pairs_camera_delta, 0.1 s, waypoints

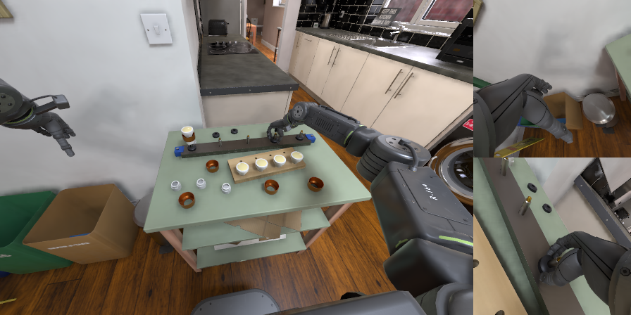R 176 -88 739, 0 71 70, -63 -55 56, 32, tips 12 16 104, 20 60 105, 6 61 105, -9 36 47, -19 36 43. L -447 -40 423, 0 71 70, 61 56 -57, 81, tips 13 10 103, 18 -89 104, 3 -90 105, -11 -90 102, -24 -88 86. Base. Head -9 44. Camera 491, 0 -71 -70

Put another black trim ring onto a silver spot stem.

R: position x=+0 y=+0 z=+0 rotation rx=+0.0 ry=-0.4 rz=-0.4 grip=+12 thumb thumb_x=+0 thumb_y=-7 thumb_z=+0 index index_x=+0 index_y=+9 index_z=+0 middle middle_x=+0 middle_y=+8 middle_z=+0 ring ring_x=+0 ring_y=+0 ring_z=+1 little little_x=+0 little_y=+0 little_z=+1 | L: position x=+0 y=-1 z=+0 | base forward=+0 left=+0 turn_left=+0.0 | head pan=-0.1 tilt=+0.0
